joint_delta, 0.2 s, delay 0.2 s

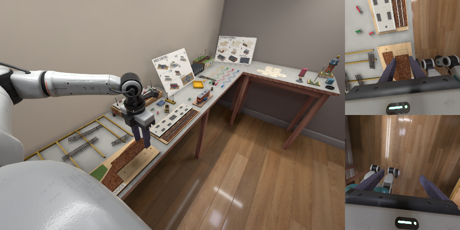R joints -9 135 34 111 138 -90 39, 345 -274 377, 0 0 -100, 0 -100 0, 128. L joints 102 80 -111 116 -92 81 35, 373 387 98, 0 0 -100, 0 -100 0, 47. Torso joints 323. Base. Head 37 39. Camera 138 52 555, 62 47 -63, 60 -80 0

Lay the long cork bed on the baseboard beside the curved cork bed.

R501499500500500500500500 L433472475476453419510494 B500500500 E500500
